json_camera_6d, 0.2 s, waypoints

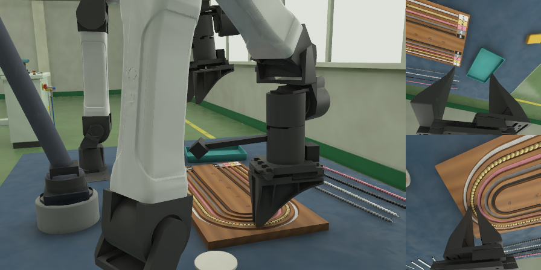R 86 129 585, 4 98 20, -15 -20 97, 12. L -26 -91 928, 11 98 19, -34 -14 93, 75. Camera 272, -2 -98 -20
{"right": {"position": [0.086, 0.129, 0.585], "rotation": [-0.988, 0.069, -0.140, -0.151, -0.196, 0.969], "gripper": 0.012}, "left": {"position": [-0.026, -0.091, 0.928], "rotation": [-0.933, 0.169, -0.318, -0.343, -0.141, 0.929], "gripper": 0.075}}

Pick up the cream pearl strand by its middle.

{"right": {"position": [0.086, 0.129, 0.584], "rotation": [-0.987, 0.067, -0.145, -0.155, -0.200, 0.967], "gripper": 0.012}, "left": {"position": [-0.026, -0.091, 0.928], "rotation": [-0.933, 0.169, -0.319, -0.343, -0.141, 0.929], "gripper": 0.075}}
